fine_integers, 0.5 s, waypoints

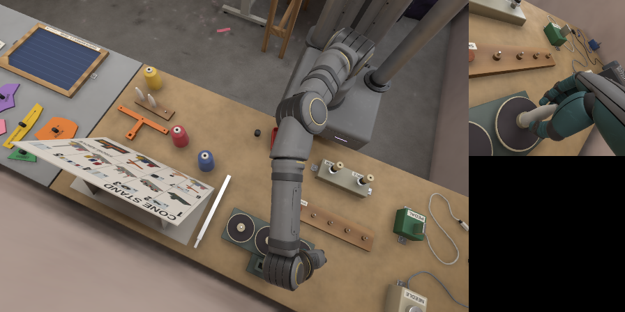R 554 114 80, 0 0 -100, -44 90 0, 25, tips 13 20 105, 18 58 105, 3 58 105. Base. Camera 620 -101 761, -35 -10 -93, -40 91 5
55369,11413,7993,-7027,30605,-17,2528,1276,2040,10463,1756,5829,10545,301,5827,10489,0,0,0

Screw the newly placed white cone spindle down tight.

55370,11441,7929,-6969,30633,-53,1226,1276,2640,10463,1756,5219,10548,301,5027,10489,4,6,4
